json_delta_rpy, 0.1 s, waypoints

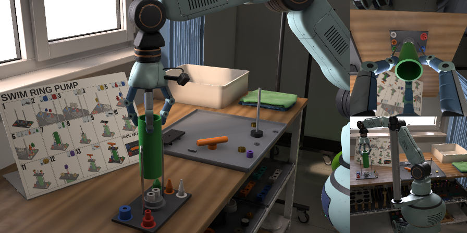R 467 298 236, 0 0 -100, 62 78 0, 49, tips 0 -33 147, 29 16 147, -27 16 146. Base. Camera 119 1156 565, 30 -90 -32, -95 -31 0

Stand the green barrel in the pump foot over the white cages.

{"arm": {"position": {"x": -6.0, "y": 2.3, "z": -28.0}, "rotation": {"roll": 0.5, "pitch": 0.1, "yaw": 0.2}, "grip": 0.24, "thumb": {"thumb_x": 0.0, "thumb_y": 17.5, "thumb_z": -6.3}, "index": {"index_x": -20.5, "index_y": -14.2, "index_z": -9.0}, "middle": {"middle_x": 20.1, "middle_y": -12.1, "middle_z": -8.9}}, "base": {"forward": 0.2, "left": -0.2, "turn_left": 0.0}}
